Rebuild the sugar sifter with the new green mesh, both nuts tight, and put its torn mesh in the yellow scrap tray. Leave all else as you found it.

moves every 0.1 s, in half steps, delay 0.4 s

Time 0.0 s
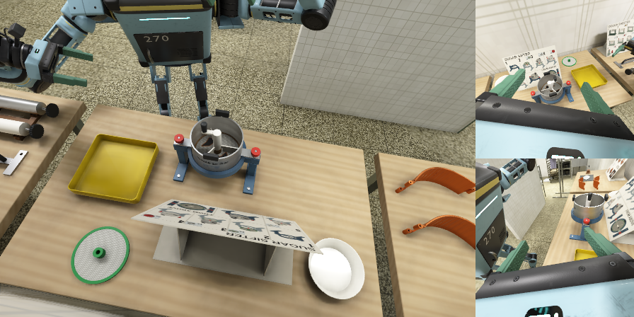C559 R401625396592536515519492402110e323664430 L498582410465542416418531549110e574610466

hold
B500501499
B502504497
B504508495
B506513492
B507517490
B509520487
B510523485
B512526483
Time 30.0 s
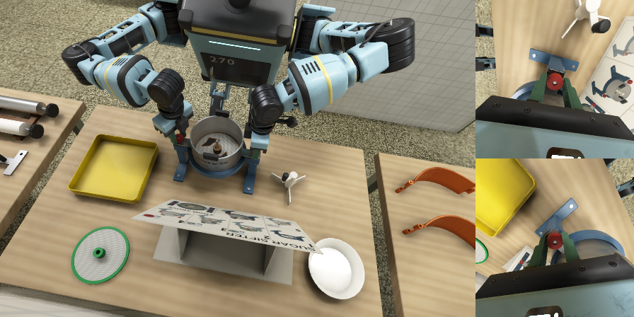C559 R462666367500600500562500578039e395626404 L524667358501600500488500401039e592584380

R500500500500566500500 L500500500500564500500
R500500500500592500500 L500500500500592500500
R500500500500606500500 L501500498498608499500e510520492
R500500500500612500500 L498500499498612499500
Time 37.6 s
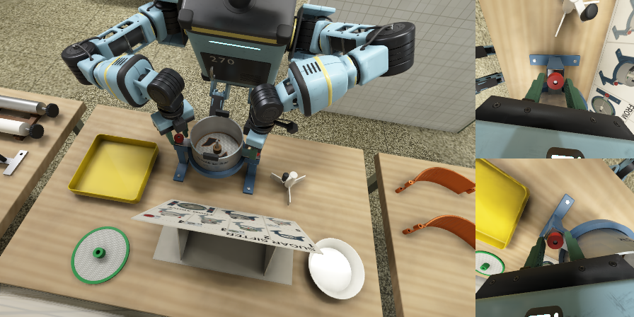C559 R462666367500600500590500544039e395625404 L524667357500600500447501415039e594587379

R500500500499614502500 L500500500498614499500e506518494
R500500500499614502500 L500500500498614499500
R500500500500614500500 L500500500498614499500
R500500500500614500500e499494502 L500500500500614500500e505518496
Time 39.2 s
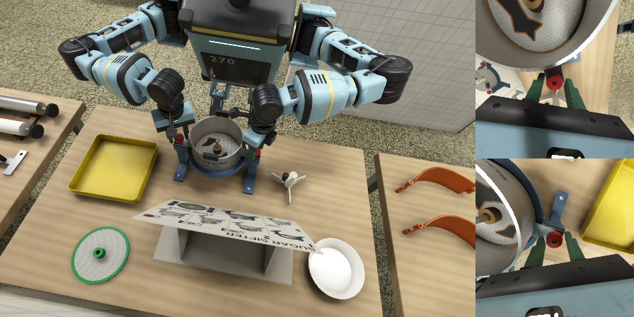C559 R462666367500600500401500483039e395623404 L524667357500600500575500566039e599604374

R500500500500614500500e499488502 L500500500499614497500
R500500500500614500500 L500500500500614500500
R500498500499612502500 L500500500500612500500
R500500500499600502500 L500500500498600499500e499508497
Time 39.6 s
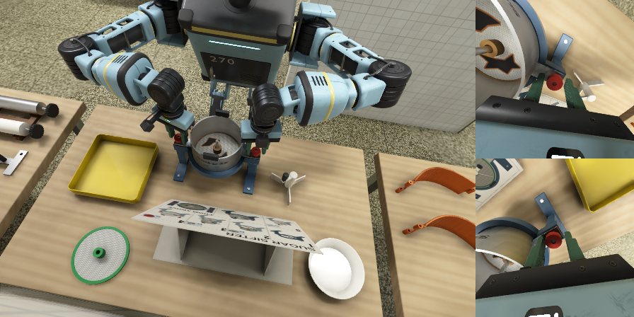C559 R462666367500600500423500564039e395622404 L524667357500600500599500486039e599606373

R500500500500582500481 L500500500498580499481
R498500499500548500500 L500500500500548500500
R500500500500516500500
R499500502500502500500
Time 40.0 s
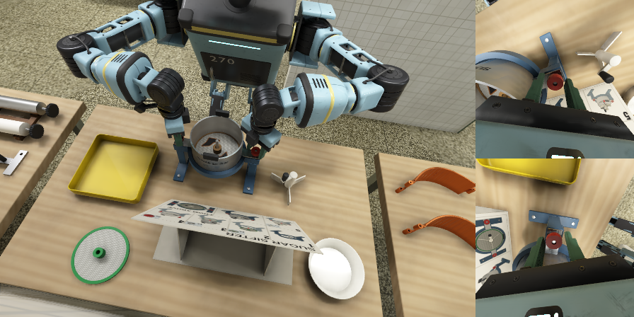C559 R462665367500600500493500600039e395620405 L524667357500600500558500418039e599609373

R499500502500494500500 L499500502500494500500
R499500502500466500500 L499500502500466500500
R499500502500434500500 L499500502502434501490e497490501
R499500502500408500500 L499500502502408501500
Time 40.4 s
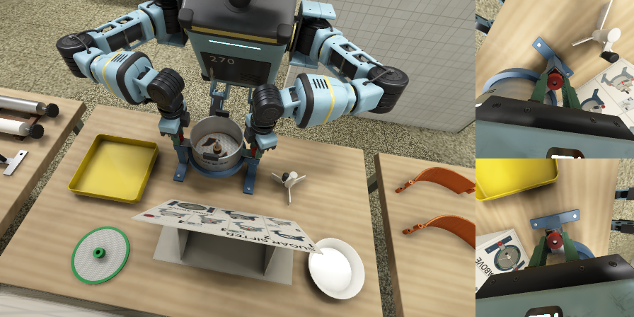C559 R462665367500600500515500599029e395620405 L524667357500600500539500408028e600610373

R501500503501392498500 L499500502502394501500
R501500503501384498500 L499500502502388501500e501488503
R501500503500382500500 L499500502502386501500
R500500504500382500500 L499500502502384504500e498486503
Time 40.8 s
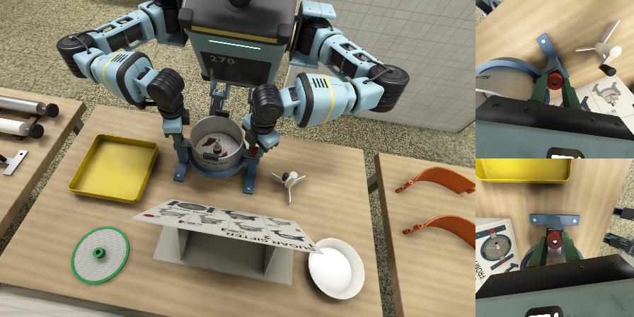C559 R462665367500600500473500596029e395621405 L524667357500600500575500434028e599608373

R500500504501384498500e500502500 L499500502502384504500
R498500503503384499500 L499500502501386503500
R497500505503382499500 L499500502501386503500
R497500505501382498500 L499500502501386503500e504486505
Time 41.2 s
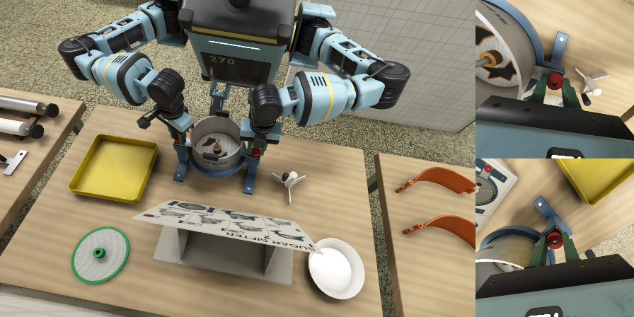C559 R462665366500600499409500542029e395622404 L524667357501600500599499512028e599605373

R497500505500384500500 L499500502501386503500
R495500504500384500500 L499500502499384502500
R495500504503384499500e497500501 L499500502499384502500e500482504
R495500504502384501500 L499500502499386502500
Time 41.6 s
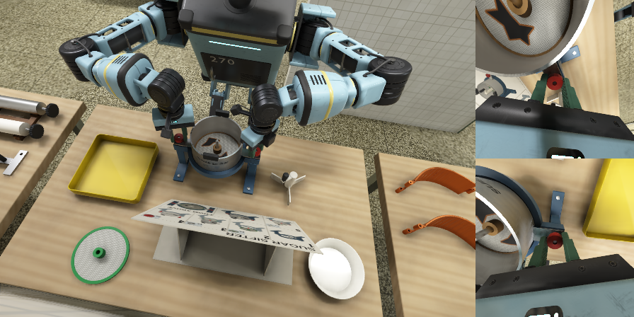C559 R462665366500600499409500459029e395623404 L524667357501600500556499583028e598602374

R493500503502384501500 L499500502499386502500
R493500503502384501500 L499500502499386502500e499482506
R494500501502384501500 L499500502499386502500
R494500501502384501500 L499500502499386502500
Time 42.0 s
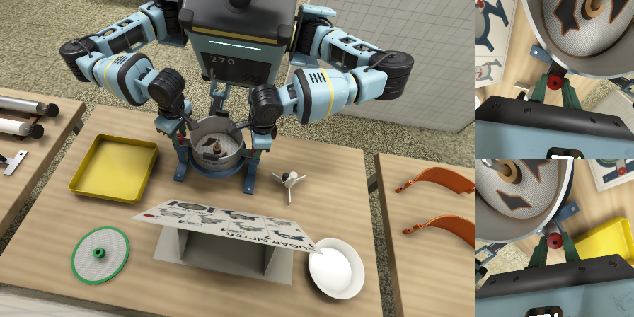C559 R463665367500600499472499404029e395624404 L524666357501600500473500596028e597599375

R494500501500384500500e499498502 L499500502499386502500e496478507
R494500501500384500500 L499500502502386501500
R496500500502384501500 L499500502502386501500
R496500500502384501500 L499500502501386503500e492476509
